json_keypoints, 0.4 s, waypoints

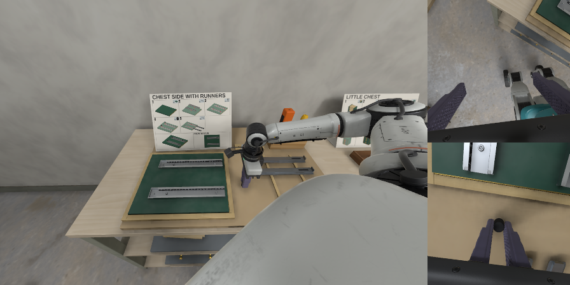R 324 -374 827, 0 0 -100, 80 -61 0, 20. L 330 240 1146, 0 0 -100, 0 -100 0, 128. Base. Head -39 41. Camera 136 -53 1359, 59 -47 -66, -63 -78 0
{"right": {"points": [324.1, -373.5, 947.3, 308.6, -361.9, 827.3, 340.1, -385.8, 827.4]}, "left": {"points": [329.6, 239.8, 1266.0, 329.8, 165.7, 1146.1, 329.6, 313.7, 1146.0]}, "base": [0.0, 0.0, 0.000], "head": [-0.676, 0.720]}

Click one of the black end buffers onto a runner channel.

{"right": {"points": [324.1, -373.5, 959.8, 316.4, -367.7, 839.7, 332.3, -379.8, 839.8]}, "left": {"points": [329.8, 239.7, 1265.9, 330.0, 165.6, 1145.9, 329.8, 313.6, 1145.8]}, "base": [-0.3, 0.0, 0.000]}
